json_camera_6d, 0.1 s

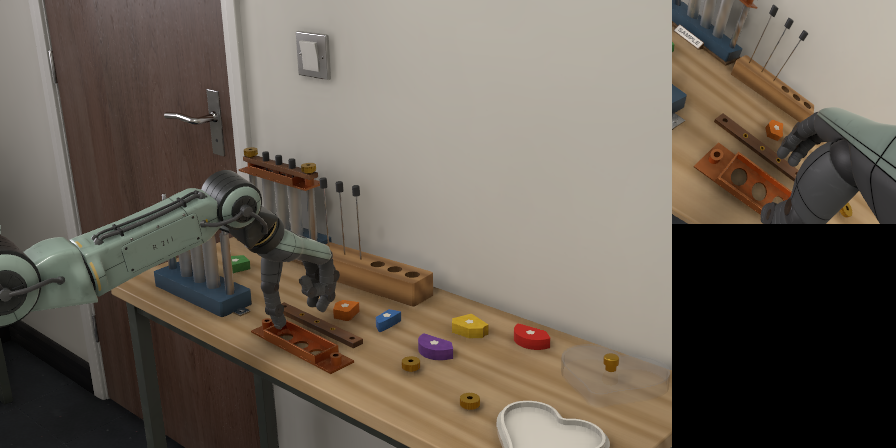R -61 136 1538, 6 92 38, 72 -30 63, 62, tips 19 16 148, 31 97 150, 8 97 150, -13 48 79. Base. Camera 749, -5 -93 -36
{"arm": {"position": [-0.061, 0.136, 1.538], "rotation": [-0.695, -0.229, 0.681, 0.716, -0.303, 0.629], "gripper": 0.062, "thumb": [0.019, 0.016, 0.148], "index": [0.031, 0.097, 0.150], "middle": [0.008, 0.097, 0.150], "ring": [-0.013, 0.048, 0.079]}, "base": [0.000, 0.000, 0.000]}

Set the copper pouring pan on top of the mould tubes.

{"arm": {"position": [-0.061, 0.141, 1.540], "rotation": [-0.694, -0.226, 0.684, 0.717, -0.307, 0.626], "gripper": 0.062, "thumb": [0.019, 0.016, 0.148], "index": [0.031, 0.097, 0.150], "middle": [0.008, 0.096, 0.150], "ring": [-0.013, 0.049, 0.079]}, "base": [0.000, 0.000, 0.000]}
